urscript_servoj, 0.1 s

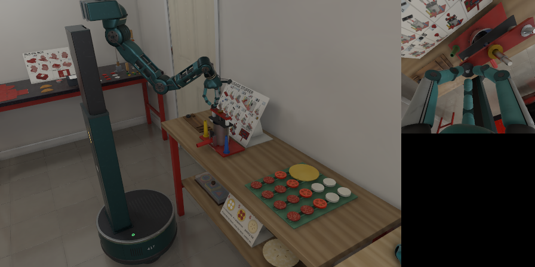R joints 43 34 90 37 -103 127, 475 -285 236, 0 -1 -100, -91 -42 1, 22, tips 0 -19 152, 17 10 153, -17 10 153. Torso joints 781. Base. Camera -345 -1714 906, 40 79 -46, 88 -48 -5
servoj([0.7552, 0.5920, 1.5631, 0.6508, -1.7963, 2.2203])
rq_move(216)
set_thumb([0.000, -0.019, 0.152])
set_index([0.017, 0.010, 0.153])
set_middle([-0.017, 0.010, 0.153])
set_torso([0.781])
set_base([0.000, 0.000, 0.0000])

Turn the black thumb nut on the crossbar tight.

servoj([0.7692, 0.6621, 1.4169, 0.7626, -1.9470, 1.9263])
set_index([0.017, 0.010, 0.152])
set_middle([-0.016, 0.010, 0.153])
set_base([0.000, 0.000, -0.0002])
